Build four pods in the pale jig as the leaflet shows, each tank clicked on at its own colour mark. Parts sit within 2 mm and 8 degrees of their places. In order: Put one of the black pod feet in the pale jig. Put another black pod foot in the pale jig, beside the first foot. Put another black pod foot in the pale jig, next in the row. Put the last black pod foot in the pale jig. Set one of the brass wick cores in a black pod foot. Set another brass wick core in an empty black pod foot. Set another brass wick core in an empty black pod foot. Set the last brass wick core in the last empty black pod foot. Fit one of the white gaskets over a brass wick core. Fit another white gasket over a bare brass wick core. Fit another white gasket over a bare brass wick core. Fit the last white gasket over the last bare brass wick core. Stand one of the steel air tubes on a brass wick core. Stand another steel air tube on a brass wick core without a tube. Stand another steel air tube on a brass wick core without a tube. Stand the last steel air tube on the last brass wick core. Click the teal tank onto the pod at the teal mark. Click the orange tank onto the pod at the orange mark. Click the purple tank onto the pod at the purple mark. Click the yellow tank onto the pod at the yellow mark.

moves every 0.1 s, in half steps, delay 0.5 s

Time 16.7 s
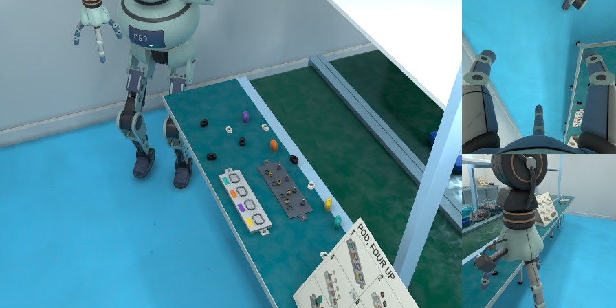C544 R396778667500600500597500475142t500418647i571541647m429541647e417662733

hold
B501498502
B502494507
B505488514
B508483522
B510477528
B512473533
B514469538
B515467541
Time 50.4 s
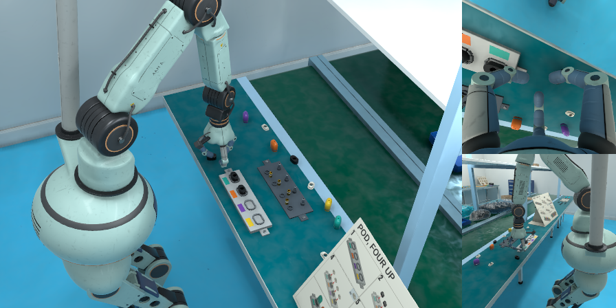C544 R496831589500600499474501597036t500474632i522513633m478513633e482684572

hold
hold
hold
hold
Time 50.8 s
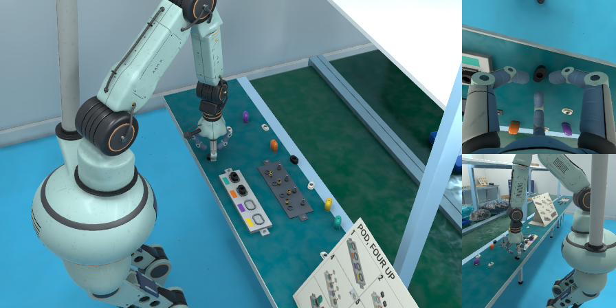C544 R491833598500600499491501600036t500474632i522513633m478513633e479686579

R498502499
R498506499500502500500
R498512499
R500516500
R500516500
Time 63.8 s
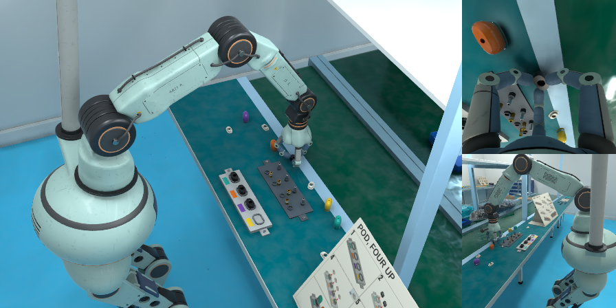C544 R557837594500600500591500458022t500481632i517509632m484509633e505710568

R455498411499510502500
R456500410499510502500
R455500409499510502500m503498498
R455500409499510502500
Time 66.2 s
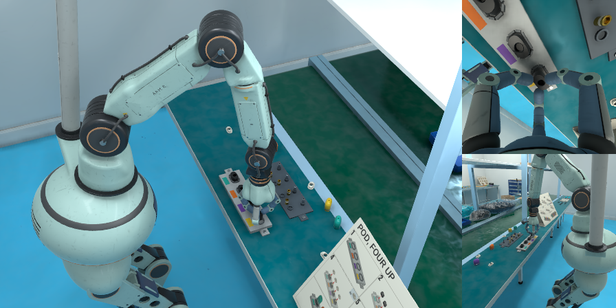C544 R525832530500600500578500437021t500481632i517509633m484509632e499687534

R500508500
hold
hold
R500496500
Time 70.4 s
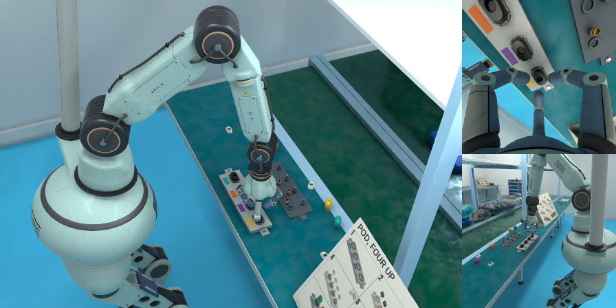C544 R526829533500600500580500440032t500476632i521512632m479512632e497685536

R524504590501510498500
R519510573500508500500
R514512550502506501500
R507512526
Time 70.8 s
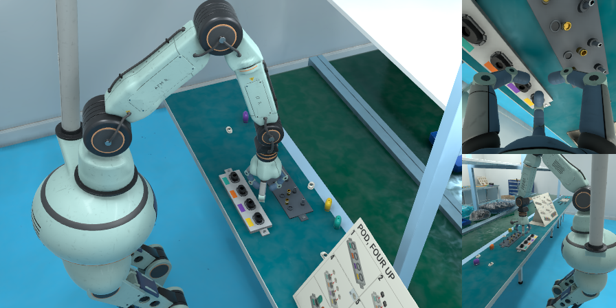C544 R531829553500600499575500434032t500476632i521512632m479512632e497687548

R503508510
R500504503501500498500
hold
hold
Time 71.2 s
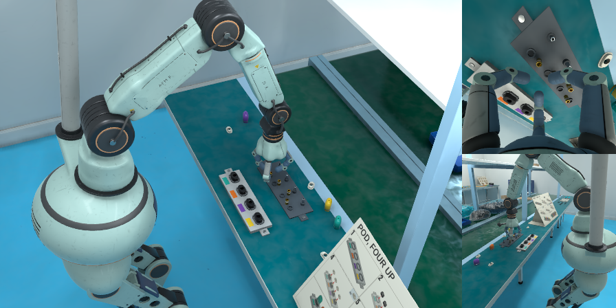C544 R536830572500600499570500429032t500476632i521512632m479512632e497691558

hold
R498502499t500505500i496498500m504498500
R500504500
R500506500t500504500m504498500
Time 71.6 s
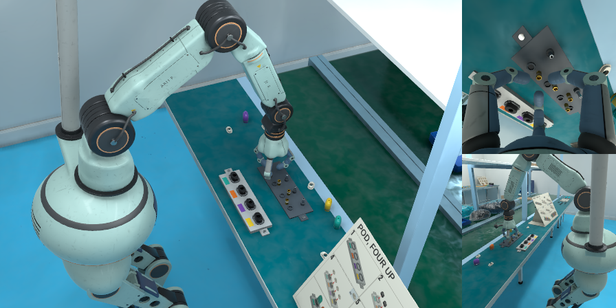C544 R537832576500600500569500428032t500476632i521512632m479512632e498693560

R500508500t500500499i499499500m501500500
R500510500t500501499i498499499m502499499
R500512500t500499500i499499500m501499500
R500512500t500501500i498499499m502499499
R500512500t500499501i501500501m499500501
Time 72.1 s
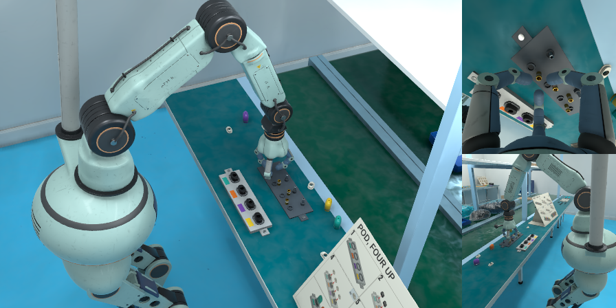C544 R537833576500600500569500428025t500480632i518511632m482510632e498693560

R500510500t500501499i498499499m502499499
R500508500t500499501i501500501m499500501
R500506500t500502500i498499499m502499499
R500504500
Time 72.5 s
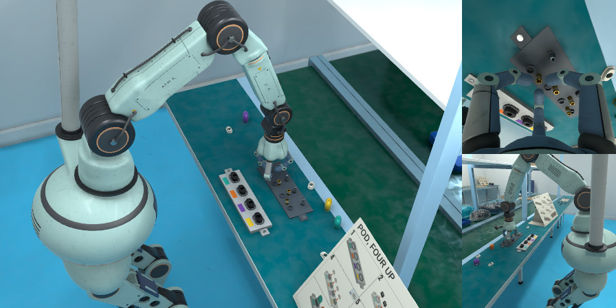C544 R537835576500600500569500428022t500480632i516510632m484509632e499695560

Rt500501501i500500501m500501501
Rm499501501
Rt500499500
hold
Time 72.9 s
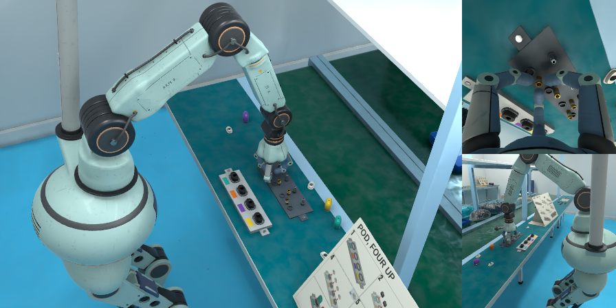C544 R537837576500600500569500428021t500480632i516509632m484509632e500697561

Rt500505500i496498500m504497500
hold
Rt500505500i495497500
Rt500505500i495497500m504498500
Rt500504500i495497500m504498500
Rt500502500i499500500m502499500
Rt500501498i497499497m502499498
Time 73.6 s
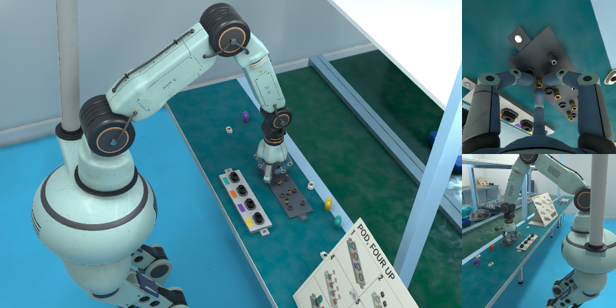C544 R537837576500600500569500428019t500482633i515509633m485509632e500697561

hold
hold
Ri498498499
hold
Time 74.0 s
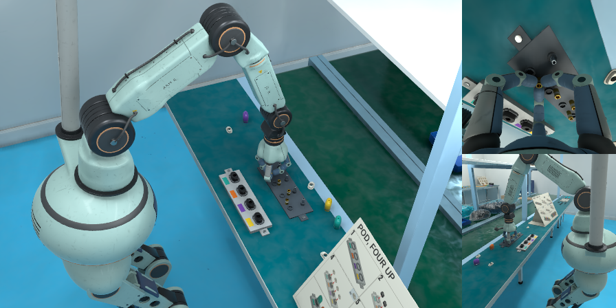C544 R537837576500600500569500428008t500489633i510506634m489506633e500697561

hold
R500490500
R498480499
R491468498
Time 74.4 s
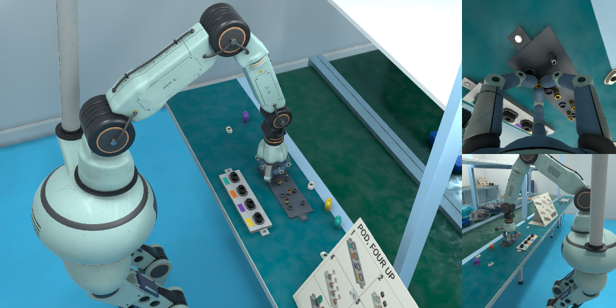C544 R537837576500600500569500428007t500488632i509506632m489506632e500697561

R480464497
R458466495
R435478492
R419490490
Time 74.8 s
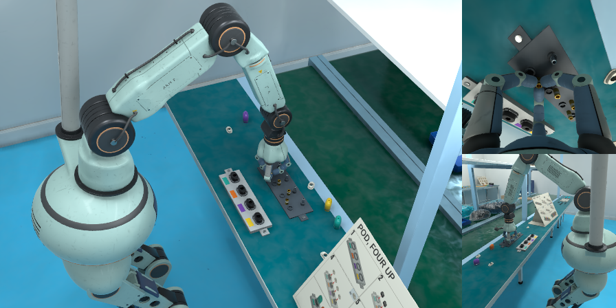C544 R537837576500600500569500428007t500488632i510506633m489506632e500696560

R412498489
R419502490
R433506491
R457508494
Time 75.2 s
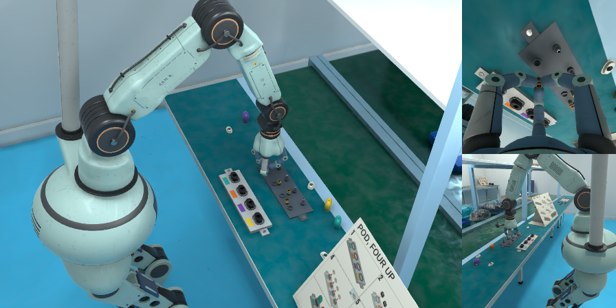C544 R533829575500600500569500428007t500488632i510506633m489506632e495689559

R480508497
R493504499
hold
R500500500
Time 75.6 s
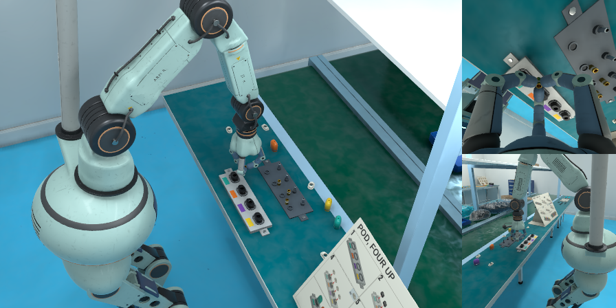C544 R515828573500600500569500428007t500488632i510506633m489506632e489683560

hold
hold
R500502500
R501504498
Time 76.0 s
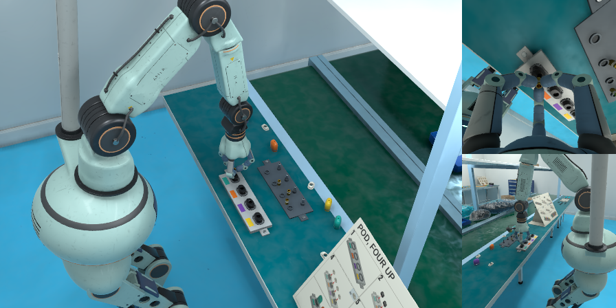C544 R509830572500600500569500428007t500488632i510506633m489506632e488683561

R501508498
R501512498
R500514500
R500514500
R500512500t500501500i498499498m502498499
R500508500
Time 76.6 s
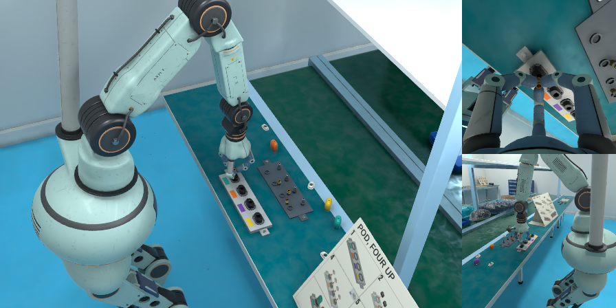C544 R509830572500600500569500428007t500488632i510506633m489506632e489683561

R500504500
hold
hold
Rt500501500i499499500m501500500
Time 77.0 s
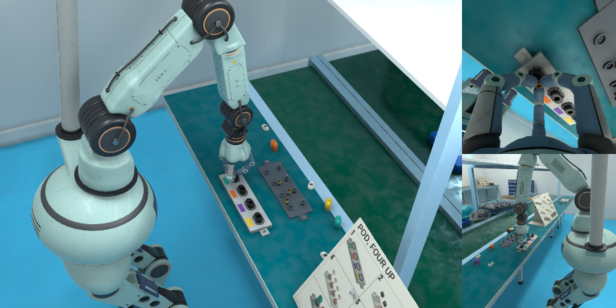C544 R509833572500600500569500428007t500488632i510506633m489506632e490686562

Rt500501500i499500500m501500500
Rt500498500i502501500m498501500
Rt500495500i504502500m496502500
Rt500493500i506503500m494503500
Rt500494500m496503500
Rt500495500
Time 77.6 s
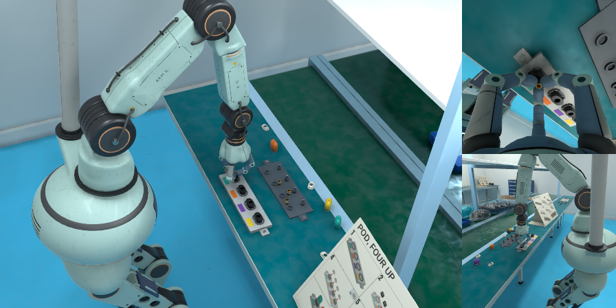C544 R509834572500600500569500428007t500488633i510506632m489505632e491686562

hold
R500496500t500501500
R500488500
R500480500
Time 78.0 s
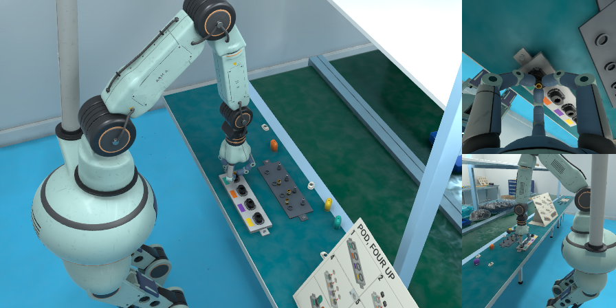C544 R509834572500600500569500428015t500484633i513507632m486507632e491686562

R502474501
R507476501500504500500
R517486498500508500500
R537494496500514500500
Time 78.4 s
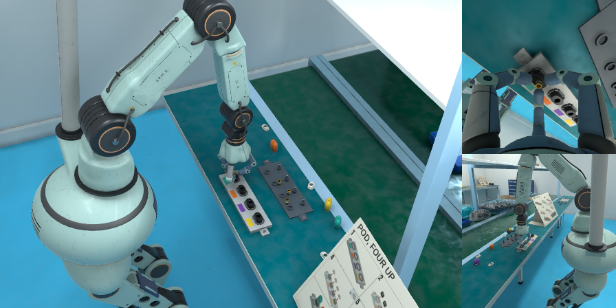C544 R509834572500600500569500428022t500479632i516509633m484509632e491686562

R555500492500524500500
R570500492500530500500
R580500492500534500500
R583502491500536500500
